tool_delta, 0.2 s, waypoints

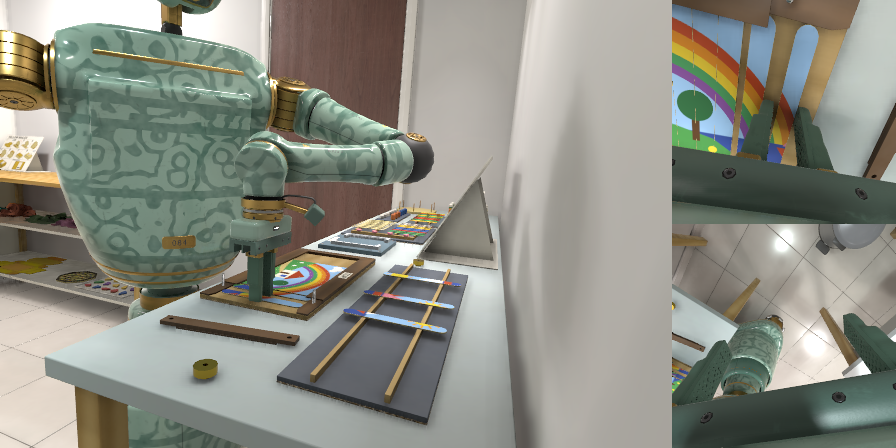R -420 -84 245, 0 100 0, -88 0 -48, 110. L -111 219 623, 0 100 -1, -37 -1 -93, 22. Base. Camera 240, 1 16 99, 100 -5 0

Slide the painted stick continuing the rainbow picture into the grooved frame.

R500500500 L500482499500500500500 B500500500
